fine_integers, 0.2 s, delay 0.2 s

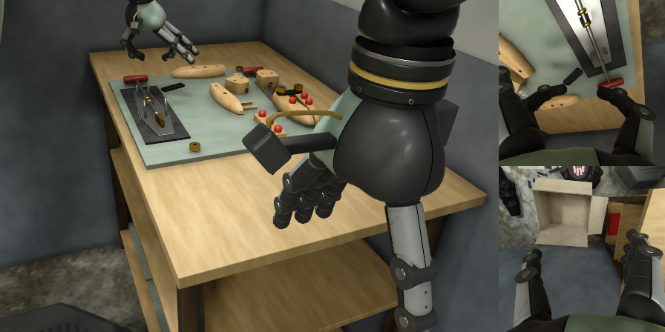R 375 -570 221, 0 0 -100, 0 100 0, 126, tips 0 -75 145, 23 74 147, 0 74 147, -23 74 147. L 418 286 104, 15 9 -98, -85 52 -8, 43, tips 0 31 130, 23 -102 130, 0 -29 132, -23 -102 130. Base. Camera 181 -767 467, 38 76 -53, 91 -41 6
37511,-57001,22050,3,-31392,-10,12610,0,-7531,14509,2303,7365,14673,0,7365,14673,-2303,7365,14673,41812,28594,10413,-14531,25794,64,4254,0,3102,12997,2303,-10158,12978,0,-2922,13219,-2303,-10158,12971,0,0,0

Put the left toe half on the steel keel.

37528,-57064,22038,-3,-31391,-23,12610,0,-7528,14510,2303,7360,14675,0,7360,14675,-2303,7360,14675,41822,28561,10413,-14539,25789,66,12444,0,7383,14539,2303,-7406,14669,0,-6960,14756,-2303,-7414,14698,4,6,-3
